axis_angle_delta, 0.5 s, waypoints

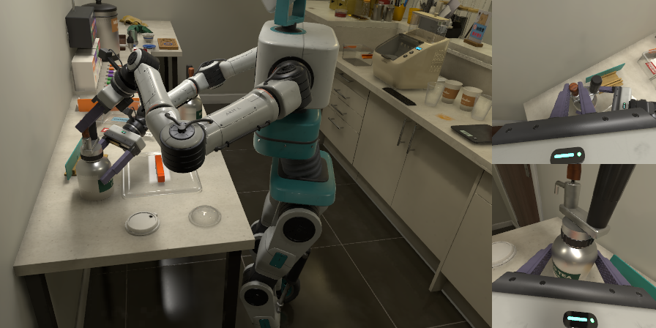R 598 193 874, 42 79 -45, 88 -48 0, 99. L 590 219 1044, 70 -3 -72, -5 -100 0, 21. Base. Camera 73 1150 1521, 6 -86 -50, -99 -11 7

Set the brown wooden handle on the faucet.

right position: 0.0 0.0 0.0; rotation: -1.00 0.04 -0.04 0.4; gripper: 8.9
left position: 0.1 0.0 -0.1; rotation: 0.00 0.02 -1.00 17.2; gripper: 1.7
base: 0.0 0.0 0.0
